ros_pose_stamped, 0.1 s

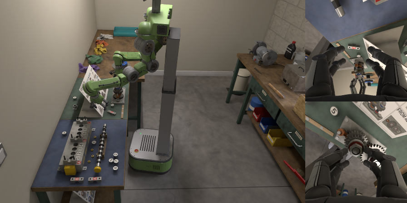R 319 8 963, 0 0 -100, 71 -70 0, 38, tips 18 -27 146, 18 27 147, -18 27 146, -18 -27 146. L 373 373 972, -9 -42 -91, 98 -21 0, 55, tips 19 36 146, 18 -36 146, -18 -35 146, -18 35 147. Base. Camera -120 1704 2023, 7 -81 -58, -99 -11 5
right_pose: {position: {x: 0.3191, y: 0.0084, z: 0.9626}, orientation: {x: -0.922, y: -0.387, z: 0.001, w: 0.001}}
right_gripper: {position: 0.0380}
right_thumb: {thumb_x: 0.0183, thumb_y: -0.0271, thumb_z: 0.1465}
right_index: {index_x: 0.0184, index_y: 0.0269, index_z: 0.1468}
right_middle: {middle_x: -0.0184, middle_y: 0.0267, middle_z: 0.1463}
right_ring: {ring_x: -0.0184, ring_y: -0.0266, ring_z: 0.1462}
left_pose: {position: {x: 0.3731, y: 0.3728, z: 0.9719}, orientation: {x: 0.759, y: 0.613, z: -0.167, w: 0.138}}
left_gripper: {position: 0.0554}
left_thumb: {thumb_x: 0.0187, thumb_y: 0.0356, thumb_z: 0.1463}
left_index: {index_x: 0.0184, index_y: -0.0358, index_z: 0.1464}
left_middle: {middle_x: -0.0184, middle_y: -0.0353, middle_z: 0.1464}
left_ring: {ring_x: -0.0184, ring_y: 0.0351, ring_z: 0.1468}
base: {forward: 0.0000, left: 0.0000, turn_left: 0.000}

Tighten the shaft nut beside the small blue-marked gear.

right_pose: {position: {x: 0.3193, y: 0.0081, z: 0.9628}, orientation: {x: -0.922, y: -0.386, z: 0.001, w: 0.001}}
right_gripper: {position: 0.0261}
right_thumb: {thumb_x: 0.0183, thumb_y: -0.0191, thumb_z: 0.1464}
right_index: {index_x: 0.0184, index_y: 0.0179, index_z: 0.1468}
right_middle: {middle_x: -0.0184, middle_y: 0.0187, middle_z: 0.1463}
right_ring: {ring_x: -0.0184, ring_y: -0.0196, ring_z: 0.1462}
left_pose: {position: {x: 0.3730, y: 0.3728, z: 0.9720}, orientation: {x: 0.760, y: 0.613, z: -0.167, w: 0.138}}
left_gripper: {position: 0.0555}
left_thumb: {thumb_x: 0.0187, thumb_y: 0.0355, thumb_z: 0.1463}
left_index: {index_x: 0.0184, index_y: -0.0355, index_z: 0.1464}
left_middle: {middle_x: -0.0184, middle_y: -0.0353, middle_z: 0.1463}
left_ring: {ring_x: -0.0184, ring_y: 0.0345, ring_z: 0.1467}
base: {forward: 0.0000, left: 0.0001, turn_left: 0.000}
